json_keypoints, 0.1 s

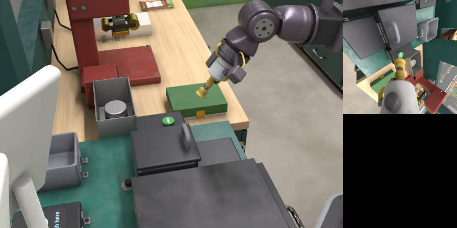R 488 -484 196, 41 -41 -81, 57 -58 58, 40. Camera 1104 -129 696, -65 -45 -61, -56 83 -3
{"arm": {"points": [438.7, -434.1, 293.2, 470.7, -466.2, 178.1, 505.2, -500.8, 213.0]}}

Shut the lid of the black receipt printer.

{"done": true}
